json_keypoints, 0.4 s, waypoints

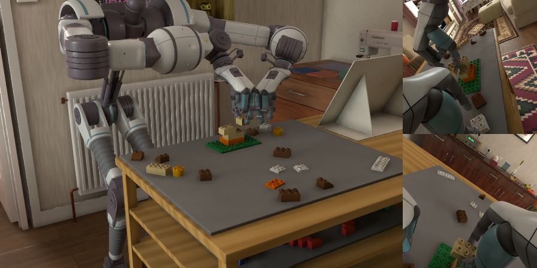R 662 87 102, 2 1 -100, 100 -9 2, 12, tips 21 36 153, 23 81 155, 9 56 79. L 612 240 65, 0 -1 -100, -32 95 -1, 22, tips 21 -29 153, 22 -87 155, 9 -55 93. Base. Camera 1788 -887 546, -77 55 -32, 59 81 -2
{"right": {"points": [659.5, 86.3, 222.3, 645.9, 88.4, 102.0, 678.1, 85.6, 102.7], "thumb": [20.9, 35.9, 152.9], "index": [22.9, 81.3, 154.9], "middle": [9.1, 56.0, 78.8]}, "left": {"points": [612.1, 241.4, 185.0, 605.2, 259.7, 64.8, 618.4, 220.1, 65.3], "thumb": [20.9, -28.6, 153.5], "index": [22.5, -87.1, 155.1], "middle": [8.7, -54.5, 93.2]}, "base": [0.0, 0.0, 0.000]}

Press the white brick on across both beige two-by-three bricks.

{"right": {"points": [648.6, 82.5, 206.1, 639.6, 83.6, 86.0, 659.6, 82.2, 86.2], "thumb": [23.7, 60.4, 145.1], "index": [27.1, 55.7, 146.8], "middle": [9.1, 56.1, 78.8]}, "left": {"points": [612.6, 241.6, 184.3, 605.5, 260.2, 64.1, 618.8, 220.3, 64.5], "thumb": [21.1, -28.4, 153.5], "index": [22.3, -87.4, 155.2]}}
